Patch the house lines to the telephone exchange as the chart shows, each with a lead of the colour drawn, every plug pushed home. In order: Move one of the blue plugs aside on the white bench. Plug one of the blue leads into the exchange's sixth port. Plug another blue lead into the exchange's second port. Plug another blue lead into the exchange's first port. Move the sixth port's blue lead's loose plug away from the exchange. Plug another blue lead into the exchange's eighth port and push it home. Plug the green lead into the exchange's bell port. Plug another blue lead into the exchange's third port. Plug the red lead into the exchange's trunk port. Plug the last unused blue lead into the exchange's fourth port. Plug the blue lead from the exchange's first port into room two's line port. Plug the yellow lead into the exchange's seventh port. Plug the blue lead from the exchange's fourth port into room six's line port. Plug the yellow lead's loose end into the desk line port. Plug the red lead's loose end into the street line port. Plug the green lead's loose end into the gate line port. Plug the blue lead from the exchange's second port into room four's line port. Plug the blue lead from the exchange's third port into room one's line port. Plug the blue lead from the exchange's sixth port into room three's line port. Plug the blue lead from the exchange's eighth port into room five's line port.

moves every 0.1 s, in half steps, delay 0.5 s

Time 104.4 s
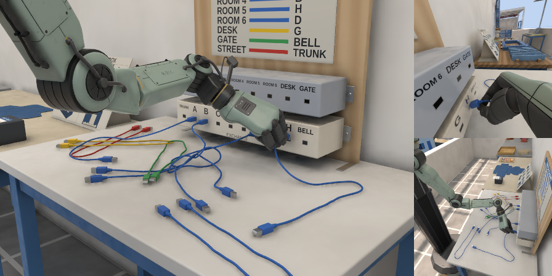C516 R542575500548577542564502424000t513554646i523560649m508554576r486552568e447526424

hold
hold
hold
hold
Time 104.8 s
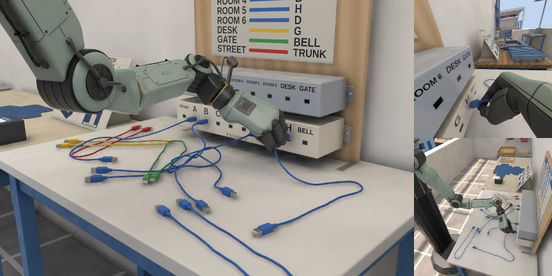C516 R542575500548577543564502424000t513554646i523560649m508554576r486552568e447526424

hold
hold
hold
hold
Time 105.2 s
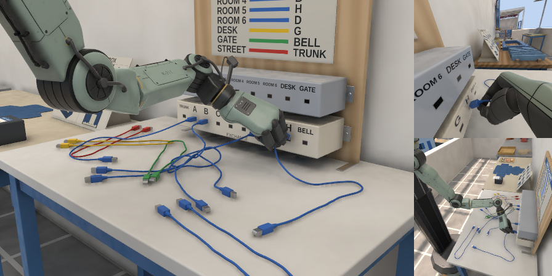C516 R542575500548577542564502424000t513554646i523560649m508554576r486552568e447526424

hold
hold
hold
hold
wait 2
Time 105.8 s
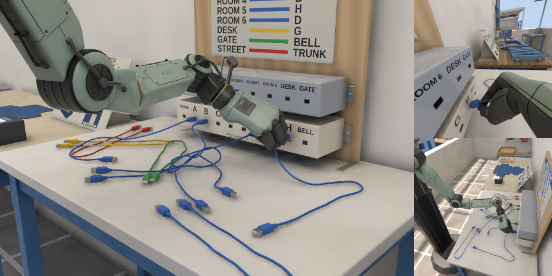C516 R542575500548577542564502424000t513554646i523560649m508554576r486552568e447526424

R500500500t511529485i506466481
Rt509515493i503481490m500499504r500498503
R498500500t507491501i499506499m500498509r500497508
Rt507479503i497519501m500499508r500499508
Rt506480503i497519501m500500509r500499507
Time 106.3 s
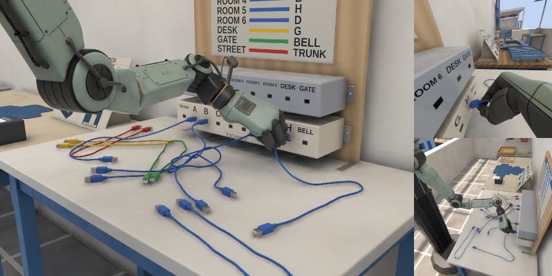C516 R542575500548577542564502424000t513554646i523560649m508554576r486552568e447526424

R500498498t502486502i497516501r500499505
R493484491i499506500m500501506
R485470486i500501500m499501505
R476462481498498502500m500500502
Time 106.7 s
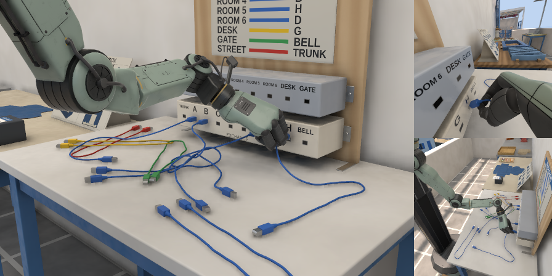C516 R542575500548577542565502424000t515550646i523563649m508552582r486549573e447526424

R468462479498496502500i500499500m500500499
R456472477498492502500
R442486478496486504500
R422504476493476507500
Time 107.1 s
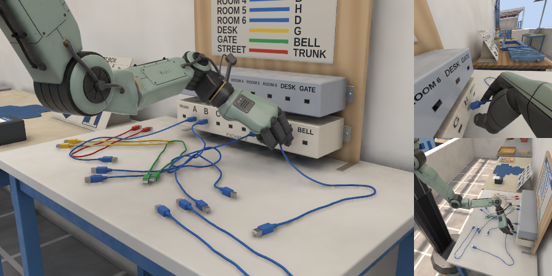C516 R541572499548577543565502424015t519533649i520581650m508553590r486548579e446527423

R402518476491468507500
R392526473489466507500
R388526474489466507500
R388526474487464507500
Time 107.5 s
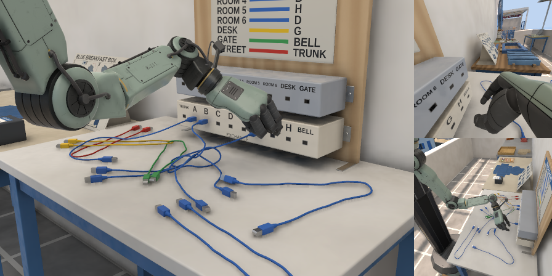C516 R530565494544579544569502428015t519532649i521580650m508553590r486548579e439532414

R388528474487464507500
R388528474487464507500
R390526477487464505500
R396524477487466505500
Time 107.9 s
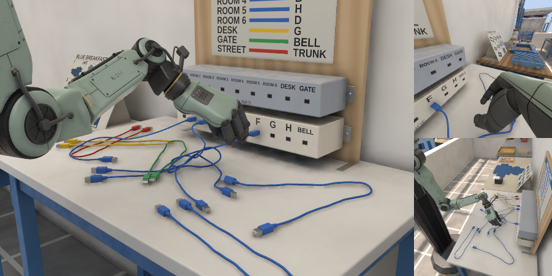C516 R507570488528584546585501447015t519532649i521580650m508553590r486548579e428538397

R406522480489468505500
R427518484492476503500
R451514491494484501500
R474508495498490502500
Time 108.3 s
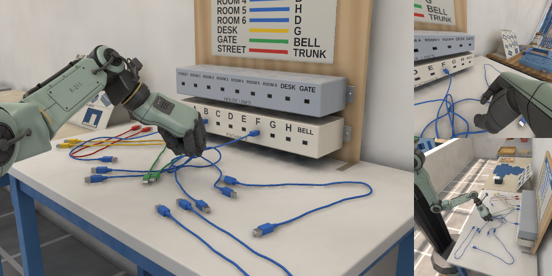C516 R485575482515589544595500468015t519532649i521580650m508553590r486548579e422540384

hold
hold
hold
R498504516t500498500i499502500
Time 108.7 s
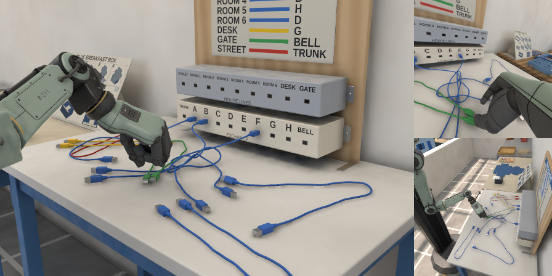C516 R465579478505592538599499489015t519532649i521580650m508553590r486548579e419539371

R497510532
R496512540
R496512542500498500500i500501500
R496512540
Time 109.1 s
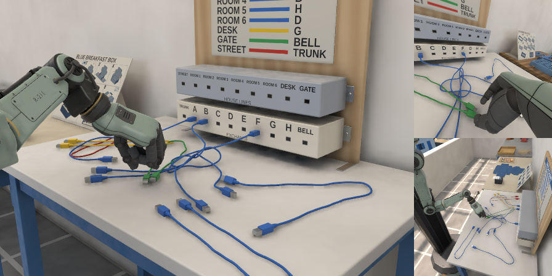C516 R464580477504592539600500491015t519532649i521580650m508553590r486548579e419539370

R495512534
R496516522
R499520512
R499522506
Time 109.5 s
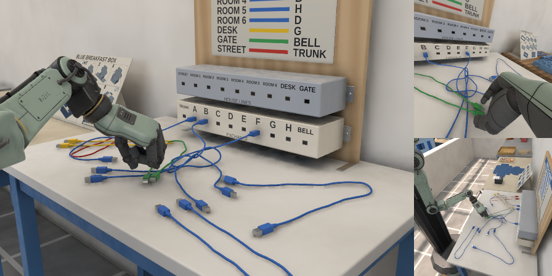C516 R463582484504592539600500491018t519530649i520581650m508553590r486548579e420540375

R500522502
R500514498
hold
hold
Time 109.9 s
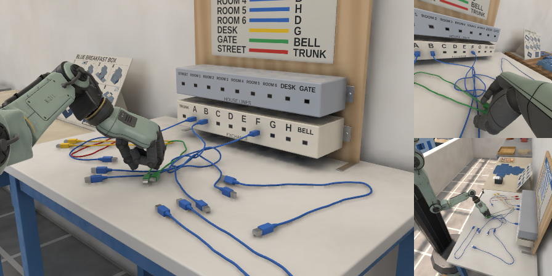C516 R462586491504592538600500492018t519530649i520582650m508553590r486548579e421540382

R508502501
R516502498
R515504491
R508502485500500500500t499501500
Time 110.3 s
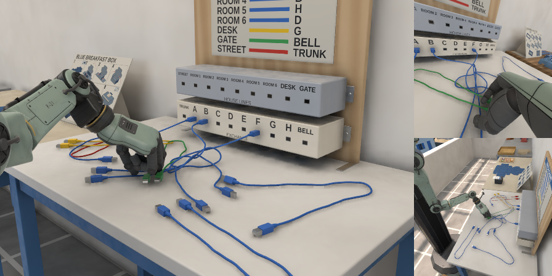C516 R462588491503592539600500492018t520530649i520582650m508553590r486548579e421540382

R502502478
R498502478t498501500
R496502477
R496502477t497500500
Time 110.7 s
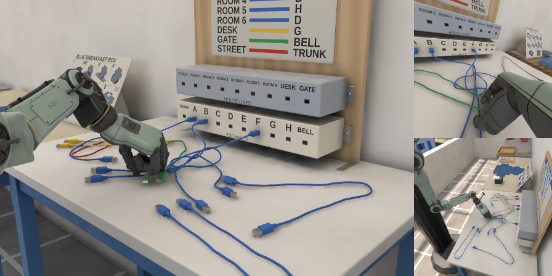C516 R464589491503592539600500492019t520529649i520582650m508553590r486548579e421540382

R498506482
R497510486t497499500
Rt496499500
hold
